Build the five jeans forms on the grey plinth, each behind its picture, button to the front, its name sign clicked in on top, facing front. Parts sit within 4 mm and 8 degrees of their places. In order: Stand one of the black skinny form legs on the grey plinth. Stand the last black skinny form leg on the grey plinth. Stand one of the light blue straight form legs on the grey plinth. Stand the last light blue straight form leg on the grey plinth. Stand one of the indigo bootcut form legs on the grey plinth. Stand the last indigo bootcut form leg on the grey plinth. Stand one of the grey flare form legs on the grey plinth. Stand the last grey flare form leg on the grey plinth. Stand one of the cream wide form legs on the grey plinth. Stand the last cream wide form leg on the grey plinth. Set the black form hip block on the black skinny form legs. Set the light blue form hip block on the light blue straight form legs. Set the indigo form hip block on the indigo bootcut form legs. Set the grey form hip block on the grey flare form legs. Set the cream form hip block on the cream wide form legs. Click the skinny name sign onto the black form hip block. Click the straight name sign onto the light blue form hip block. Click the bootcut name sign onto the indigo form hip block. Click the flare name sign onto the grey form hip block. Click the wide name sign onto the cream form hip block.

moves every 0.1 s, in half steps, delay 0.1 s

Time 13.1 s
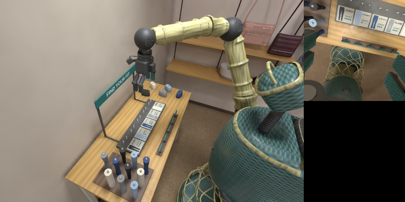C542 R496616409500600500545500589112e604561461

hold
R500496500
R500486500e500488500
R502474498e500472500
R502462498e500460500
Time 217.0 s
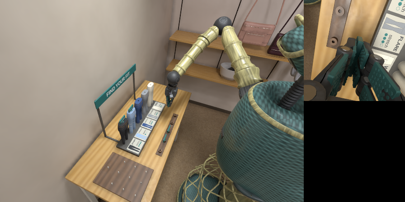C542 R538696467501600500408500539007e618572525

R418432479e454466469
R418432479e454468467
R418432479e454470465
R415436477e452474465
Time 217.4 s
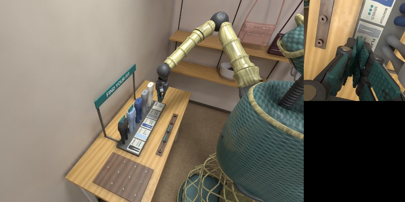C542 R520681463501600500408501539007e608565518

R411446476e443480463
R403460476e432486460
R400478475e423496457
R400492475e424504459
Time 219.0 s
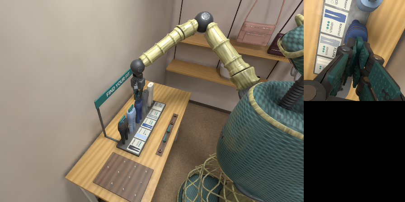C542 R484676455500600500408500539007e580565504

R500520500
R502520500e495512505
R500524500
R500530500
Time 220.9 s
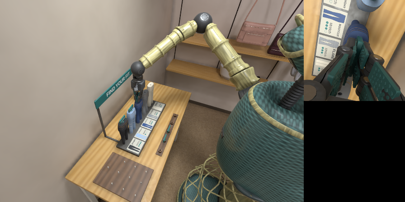C542 R484678455500600500408500539007e580566504

R500500500
hold
hold
hold
hold
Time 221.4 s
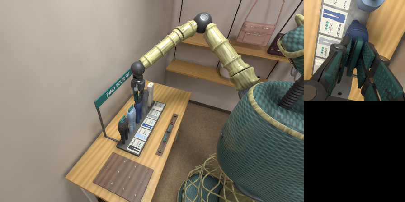C542 R484678455500600500408500539033e580566504

R500498498
R500480500
R502456500
R512438489
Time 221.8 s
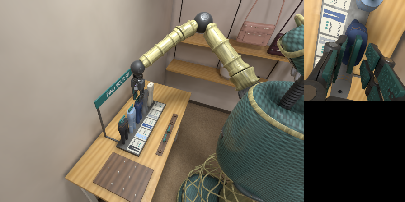C542 R484673455500600500408500539033e581564504

R524436478e528472498
R542458460e528474498
R563488441e523476495
R575514431e515478493
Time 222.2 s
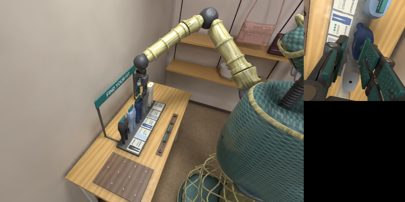C542 R493665447499600500408500539033e588558503

R577528430e506480489
R572548435e495488487
R563568441e480500484
R554582449e466508483
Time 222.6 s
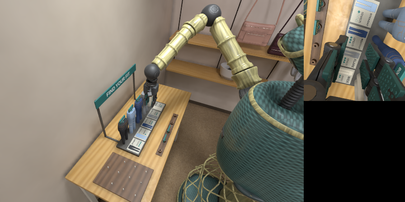C542 R508674433499600500408499539033e586555500

R549588454e456512479
R546592457e450518476
R546592457e445520471
R546592459e439522464
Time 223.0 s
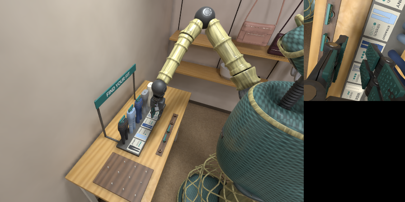C542 R518694423500600500408500539033e575558494

R546592459e434524459
R546590457e431528456
R548584455e432532451
R543568462e444530459
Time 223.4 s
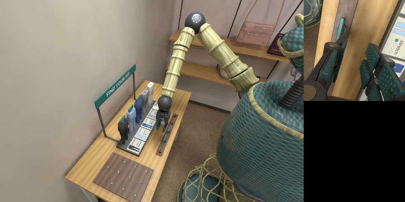C542 R528714414500600500408500539033e560564484

R534546470
R520524481
hold
hold
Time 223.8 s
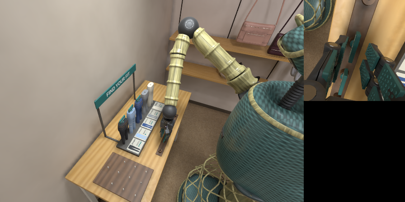C542 R533720410500600500408500539033e554567480

hold
R500500500
hold
R500508500
R500528500
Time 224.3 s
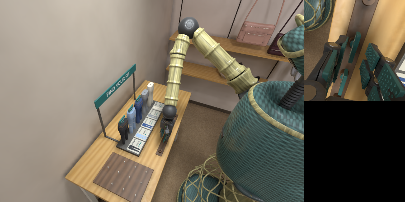C542 R533720410500600500408500539033e554567480

R500542500500498500500
R498544498e474538495
R500534498
R502518500
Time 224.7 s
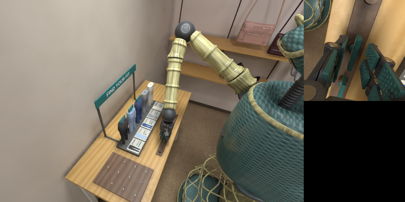C542 R533728410500600500408500538033e550573479

R500504500500500500500
hold
R500498498500500500468
hold
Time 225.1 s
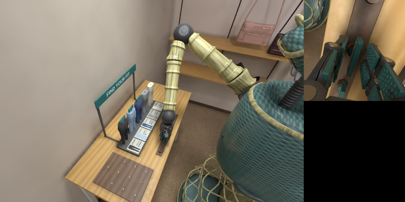C542 R533730410500600500408500538033e548575478

hold
R500500500
hold
hold
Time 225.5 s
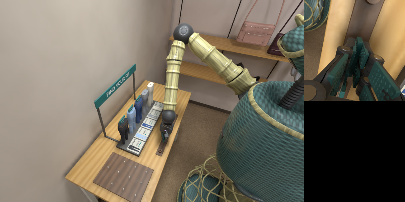C542 R533730410500600500408500538007e548575478

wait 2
R500474500
R498444502e533456509
R492418512e556440523
R488406527e573436535
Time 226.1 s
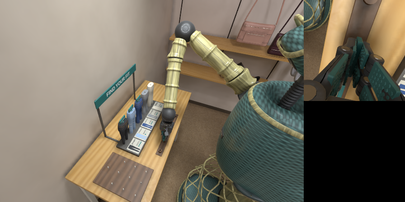C542 R532722410500600500408500538007e555567481

R476408548e583448554
R463418563e583466564
R456428573e581482564
R457432575e576490559
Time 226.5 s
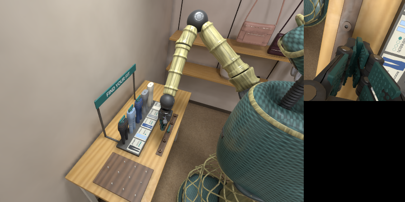C542 R526703421500600500408500538007e574558493

R457430575502502500500e573492554
R457430575e567494547
R457432575e562498540
R455434577e555500535
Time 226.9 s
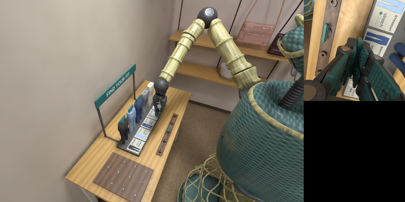C542 R517688438500600500408500539007e589558504

R455434577e548502531
R455436577
R454446582
R451460586
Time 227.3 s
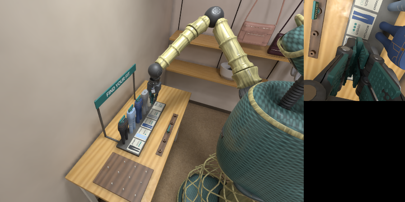C542 R508674455500600500408500539007e599558510

R448478589e509522521
R448492589e500528520
R456504573
R470506551
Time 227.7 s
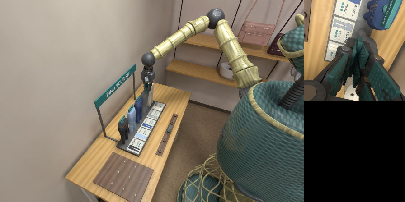C542 R497670475501600499408501539007e599564514

R485504524
R495502505
hold
R502500498
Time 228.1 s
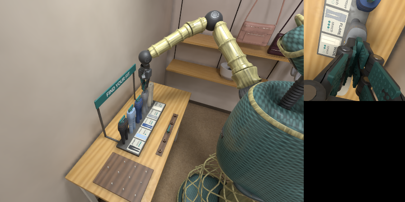C542 R494671480500600500408500539007e599565514

hold
hold
R500502498
R497508497
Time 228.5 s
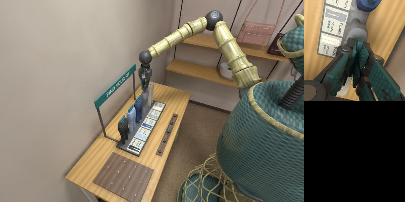C542 R495671480500600500408500539007e599564514

R497516497
R500524498
R500524500
R500522500
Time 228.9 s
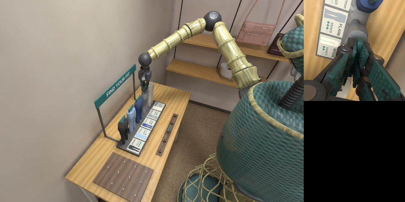C542 R494676479500600500408500539007e597565514

R502520498
R502520498e495512505
R500524500
R500526502
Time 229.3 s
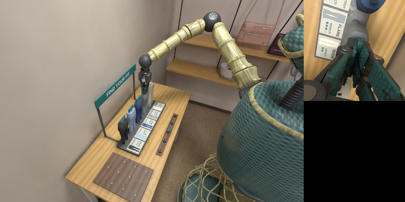C542 R494678479500600501408500539007e596567515

hold
hold
R500512500
R500500500
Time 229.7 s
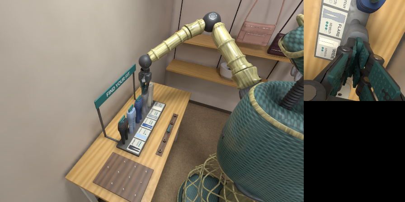C542 R494678479500600501408500539007e596567514

R500498500
hold
hold
R500500498500500500525
